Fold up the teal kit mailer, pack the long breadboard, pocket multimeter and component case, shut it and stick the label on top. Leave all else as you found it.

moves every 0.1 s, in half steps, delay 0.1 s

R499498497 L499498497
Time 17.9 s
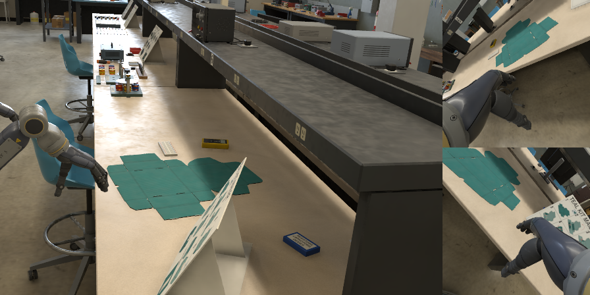C519 R415645560500600500584500554096t515488623i521606624m504606625r487607622l472604602e339645532 L339635622500600500416500446096t515512623i521394624m504394625r487393622l472396602e266641617

R499496497 L499496497
R499488497e500490500 L499488497e500490500
R498478496e500478500 L499476497e500480500
R498468496e500470500 L498466496e500470500
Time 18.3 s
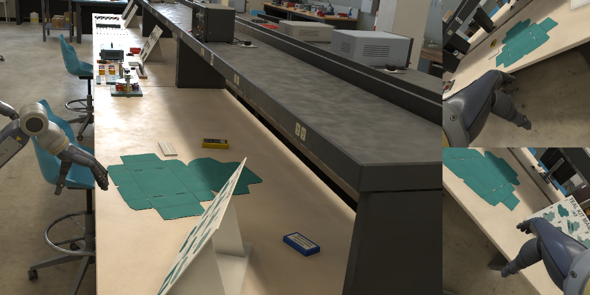C519 R415643560500600500584500554096t515488623i521606624m504606625r487607622l472604602e340644532 L339633622500600500416500446096t515512623i521394624m504394625r487393622l472396602e266640617

R499460497e503462499 L499458494e502462501
R499450497e504454501 L501450496e504454501
R499448497e504454501 L499450497e503454499
R499456497e503458499 L499456497e502458501
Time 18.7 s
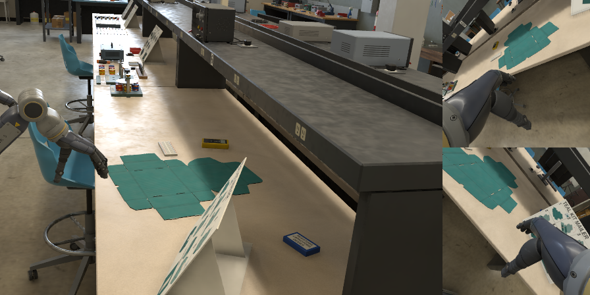C519 R415633560500600500584500554096t515488623i521606624m504606625r487607622l472604602e340635532 L339623622500600500416500446096t515512623i521394624m504394625r487393622l472396602e266631617

R499458497e500458500 L499456497e502460501
R499456497e500458500 L499456497e502458501
R499456497e500458500 L498456496e500458500
R499458494e500458500 L498456496e500460500
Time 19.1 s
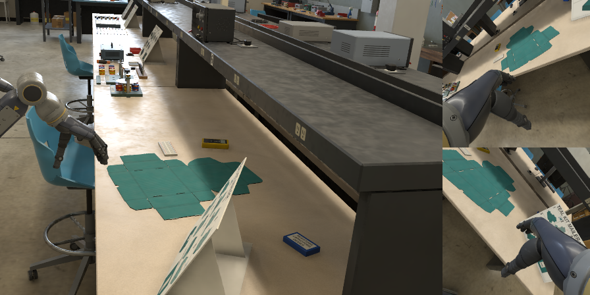C519 R415624560500600500584500554096t515488623i521606624m504606625r487607622l472604602e340626532 L339614622500600500416500446096t515512623i521394624m504394625r487393622l472396602e267621617

R499460494e500462500 L499458497e500462500
R499462497e502464501 L499462497e500464500
R499460497e502462501 L499460497e500462500
R499456497e502458501 L499458497e500460500
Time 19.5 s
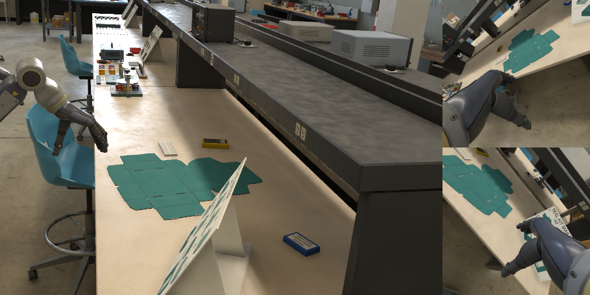C519 R415615560500600500584500554096t515488623i521606624m504606625r487607622l472604602e340617532 L339605622500600500416500446096t515512623i521394624m504394625r487393622l472396602e267613617

R499456497e500458500 L498456496e500460500
R499458497e500460500 L498458496e502462501
R498458496e502460501 L499456497e502460501
R498456496e500458500 L501456496e500458500
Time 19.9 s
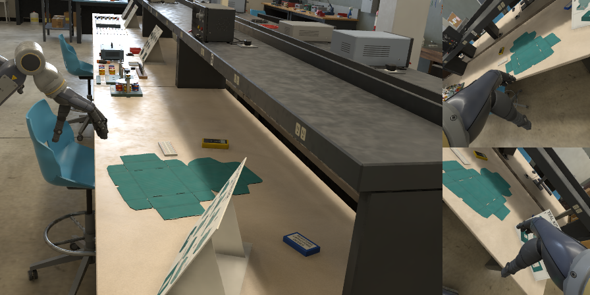C519 R415605560500600500584500554096t515488623i521606624m504606625r487607622l472604602e340608532 L339596622500600500416500446096t515512623i521394624m504394625r487393622l472396602e267604617

R501460496e500460500 L501458496e500460500
R499460497e502462501 L499460497e500462500
R499458497e502460501 L499458497e500462500
R499462497e500462500 L498462496e500464500
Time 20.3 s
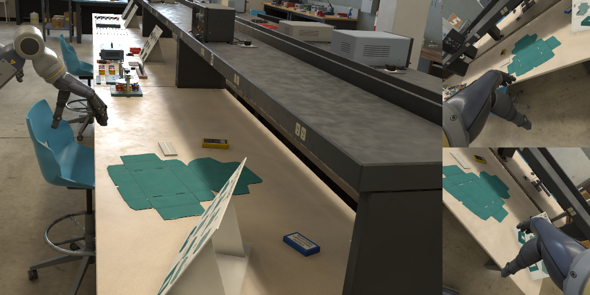C519 R415596560500600500584500554096t515488623i521606624m504606625r487607622l472604602e340599532 L339587622500600500416500446096t515512623i521394624m504394625r487393622l472396602e267594617

R498472496e497470501 L498470496e497472501
R499482494e497480501 L498480496e497482501
hold
R499496497
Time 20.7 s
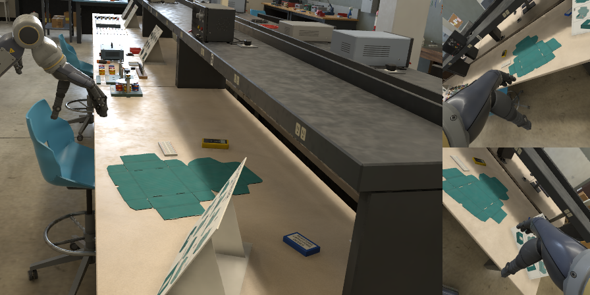C519 R415591560500600500584500554096t515488623i521606624m504606625r487607622l472604602e339592532 L339581622500600500416500446096t515512623i521394624m504394625r487393622l472396602e266588617

hold
L501496496
hold
hold
Re513516502
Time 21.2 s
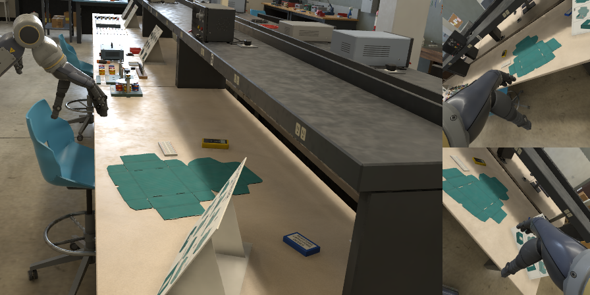C519 R415591560500600500584500554096t515488623i521606624m504606625r487607622l472604602e339592532 L339581622500600500416500446096t515512623i521394624m504394625r487393622l472396602e266588617

Re534530504
Re539536503
Re526524501
hold
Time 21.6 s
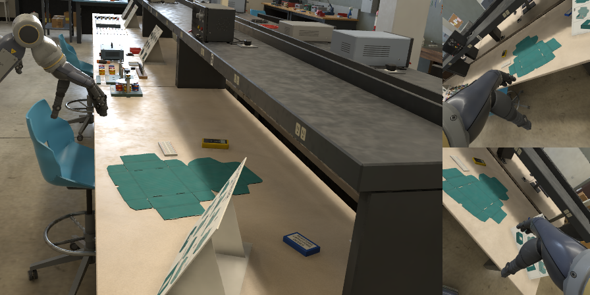C519 R415591560500600499584500554096t515488623i521606624m504606625r487607622l472604602e345597533 L339581622500600500416500446096t515512623i521394624m504394625r487393622l472396602e266588617

hold
hold
hold
hold
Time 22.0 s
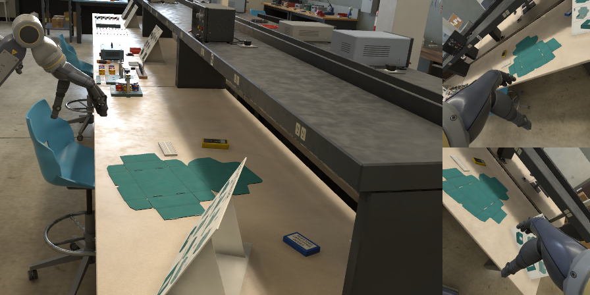C519 R415591560500600500584500554096t515488623i521606624m504606625r487607622l472604602e346598533 L339581622500600500416500446096t515512623i521394624m504394625r487393622l472396602e266587617

B501501500
B502505499
B505510497
B508516496
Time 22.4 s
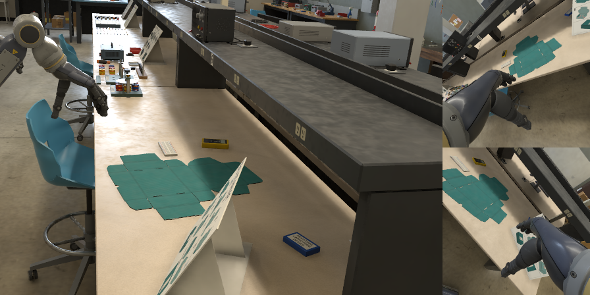C519 R415591561500600500585500553096t515488623i521606624m504606625r487607622l472604602e346598534 L339581623500600500415500447096t515512623i521394624m504394625r487393622l472396602e266587618

B511522495
B513528494
B516533493
B518537491
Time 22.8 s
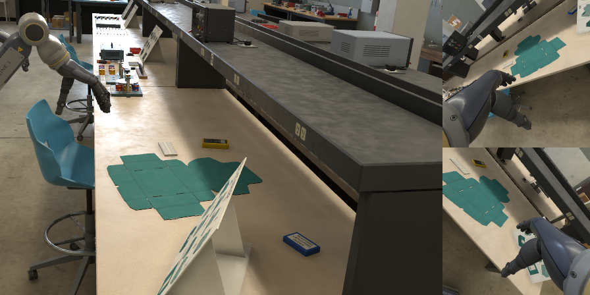C519 R415591571500600500585500552096t515488623i521606624m504606625r487607622l472604602e345598543 L340581634500600500415500448096t515512623i521394624m504394625r487393622l472396602e267588629

B520541490
B522545490
B524549489
B526552488
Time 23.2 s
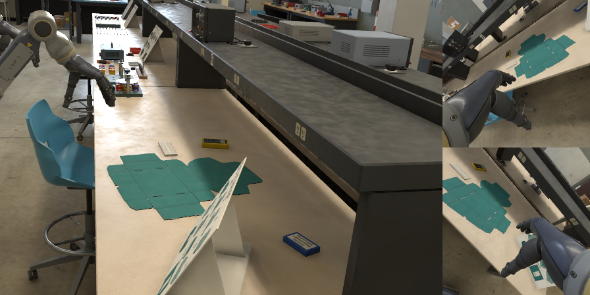C519 R415591588500600500587500549096t515488623i521606624m504606625r487607622l472604602e345598562 L342581654500600500413500450096t515512623i521394624m504394625r487393622l472396602e269588649

B527555487
B528557486
B529559486
B530560486
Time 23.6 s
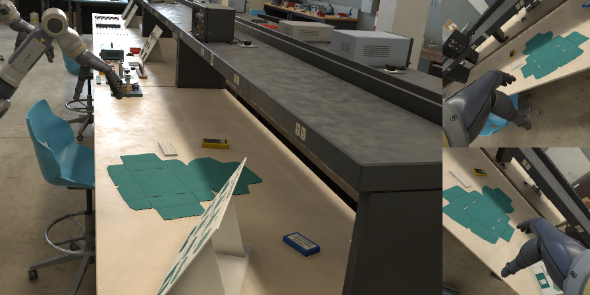C519 R416591611500600500589500546096t515488623i521606624m504606625r487607622l472604602e345598587 L346581679500600500411500454096t515512623i521394624m504394625r487393622l472396602e272588677

B530561486
B530561486
B529560486
B529558486
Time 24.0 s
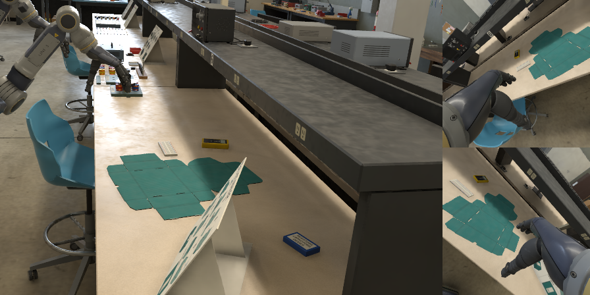C519 R418591636500600500591500542096t515488623i521606624m504606625r487607622l472604602e346598614 L351581707500600500409500458096t515512623i521394624m504394625r487393622l472396602e277587708

B528557487
B527555488
B526552488
B524549488
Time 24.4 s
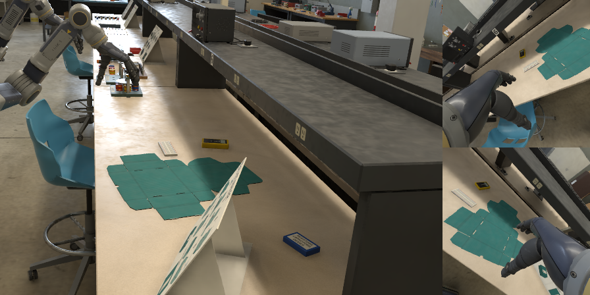C519 R421591658500600500592500538096t515488623i521606624m504606625r487607622l472604602e348598640 L357581732500600500408500462096t515512623i521394624m504394625r487393622l472396602e283587737

B522545489
B520541491
B518537492
B516532492
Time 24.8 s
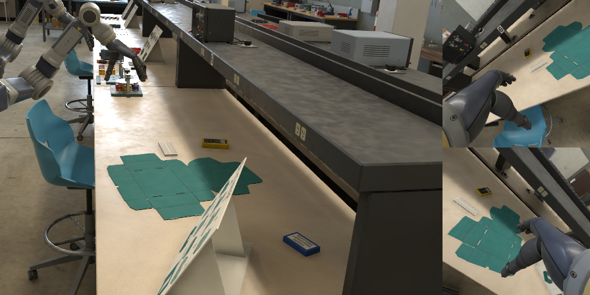C519 R424591676500600499594500535096t515488623i521606624m504606625r487607622l472604602e351598661 L362581752500600500406500465096t515512623i521394624m504394625r487393622l472396602e289587760

B513527493
B510522495
B508516497
B505510498
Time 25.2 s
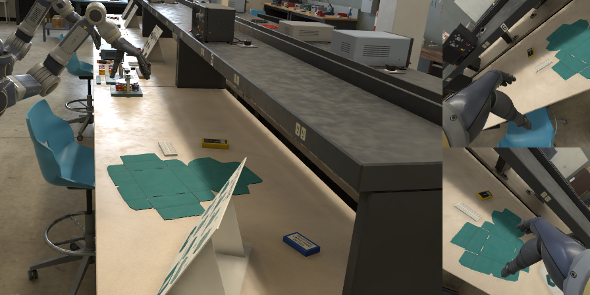C519 R426591686500600499594500534096t515488623i521606624m504606625r487607622l472604602e352598674 L366581763500600499406500466096t515512623i521394624m504394625r487393622l472396602e293587773

B502505499
hold
hold
hold
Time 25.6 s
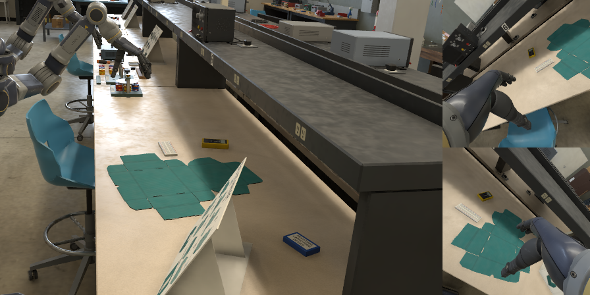C519 R426591687500600500594500533096t515488623i521606624m504606625r487607622l472604602e353598677 L366581765500600500406500467096t515512623i521394624m504394625r487393622l472396602e294587777

hold
hold
R498500499
hold
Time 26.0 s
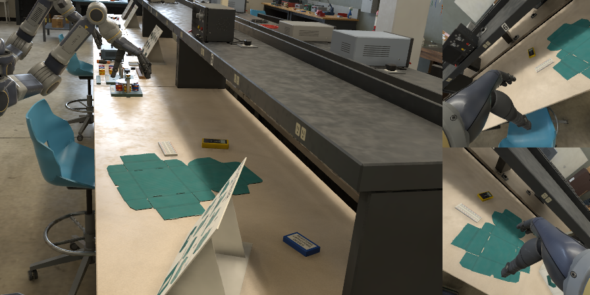C519 R426591688500600500594500533096t515488623i521606624m504606625r487607622l472604602e353598677 L366581765500600500406500467096t515512623i521394624m504394625r487393622l472396602e294587776

hold
L498498496
R502494497501500498500
R508488498502500494500
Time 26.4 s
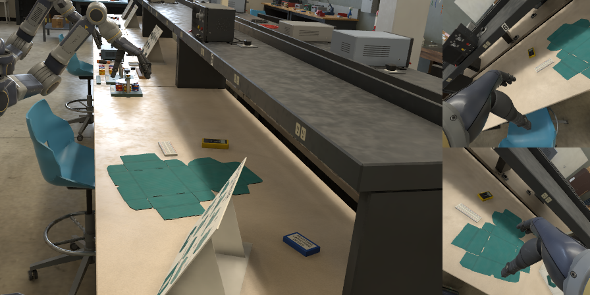C519 R426591687500600500594500533096t515488623i521606624m504606625r487607622l472604602e353598677 L366581765500600500406500467096t515512623i521394624m504394625r487393622l472396602e294587776

R516478501502498489500e521504495
R523468501503496485500e530506492
R529462500504496481500e536506491
R533454501504496476500e541508487
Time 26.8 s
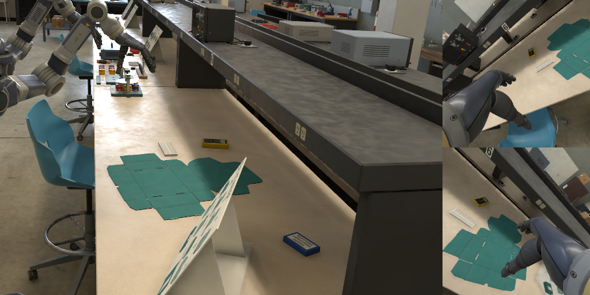C519 R431586688509600501593491535096t515488623i521606624m504606625r487607622l472604602e357598676 L366581765500600500406500467096t515512623i521394624m504394625r487393622l472396602e294588776

R537448503504494473500e550512481 Le504502501
R539446507503492471500e559512475
R539446510502490470500e558510472
R538450512499490470500e563510465
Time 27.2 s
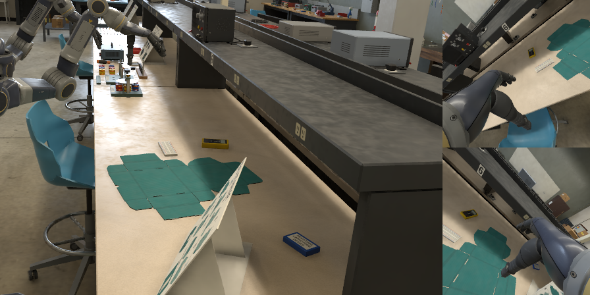C519 R440574691529596504587472539096t515488623i521606624m504606625r487607622l472604602e367600672 L366581765500600500406500467096t515512623i521394624m504394625r487393622l472396602e294588777

R537454516496488471500e568510457
R538468519492484473500e568516450
R540482520490484476500e569514443
R542500519489484480500e570514434
